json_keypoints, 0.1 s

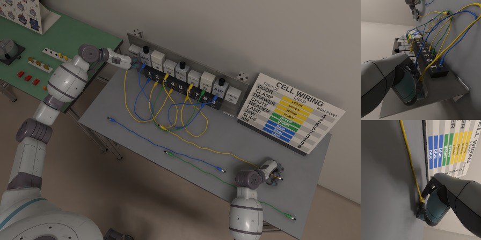R 765 -559 8, 4 -78 -62, 100 -1 7, 0, tips 24 43 132, 27 73 135, 8 54 88. L 946 387 210, 79 -1 -62, 1 100 0, 0, tips 23 -44 133, 27 -73 136, 9 -56 79. Base. Camera 300 -236 1279, 37 20 -91, 46 -89 0
{"right": {"points": [760.5, -465.2, 82.5, 755.2, -559.4, 7.6, 775.2, -559.5, 9.0], "thumb": [24.0, 43.3, 132.2], "index": [26.9, 73.0, 134.7], "middle": [8.3, 54.2, 88.0]}, "left": {"points": [851.3, 388.1, 284.5, 945.8, 396.7, 210.3, 945.5, 376.4, 210.4], "thumb": [22.9, -43.8, 132.9], "index": [26.7, -73.0, 135.5], "middle": [9.0, -55.9, 78.8]}, "base": [0.0, 0.0, 0.000]}

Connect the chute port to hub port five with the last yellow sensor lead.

{"right": {"points": [760.9, -459.3, 100.3, 755.5, -553.6, 25.6, 775.6, -553.7, 27.0], "thumb": [25.0, 51.3, 128.3], "index": [27.9, 64.0, 130.7], "middle": [8.3, 54.2, 84.0]}, "left": {"points": [850.8, 388.5, 284.8, 945.3, 397.0, 210.8, 945.1, 377.0, 210.9], "thumb": [26.9, -57.8, 125.9], "index": [29.7, -59.0, 127.6], "middle": [9.0, -55.9, 78.9]}, "base": [0.1, 0.0, 0.000]}
